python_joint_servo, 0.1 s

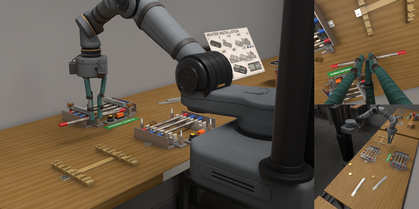R joints -15 18 48 69 -20 74 -47, 673 23 95, 1 1 -100, -40 92 0, 19. Torso joints 740. Base. Camera -301 732 487, 66 -69 -29, -72 -69 -1
arm.servo_j([-0.262, 0.307, 0.831, 1.212, -0.349, 1.286, -0.817])
arm.gripper.move(0.019)
torso.move(0.740)
base.move(0.000, 0.000, 0.000)

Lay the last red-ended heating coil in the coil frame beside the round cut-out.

arm.servo_j([-0.255, 0.409, 0.699, 1.476, -0.304, 1.135, -0.892])
arm.gripper.move(0.000)
